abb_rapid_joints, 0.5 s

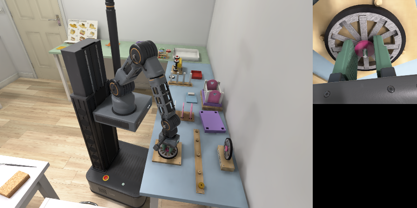R joints 26 32 121 -1 27 -104, 400 -168 34, 0 -1 -100, -98 19 0, 26. Torso joints 474. Base. Camera 522 -782 785, -24 77 -59, 95 32 2
MoveAbsJ [26.1,31.7,121.5,-1.2,26.9,-104.1], vmax, fine, tool0;
g_MoveTo 26.5;
Set_torso [474.3];
Set_base [0.0,0.0,0.0];

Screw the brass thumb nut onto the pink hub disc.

MoveAbsJ [26.1,31.7,121.5,-1.2,26.7,-104.1], vmax, fine, tool0;
g_MoveTo 41.7;
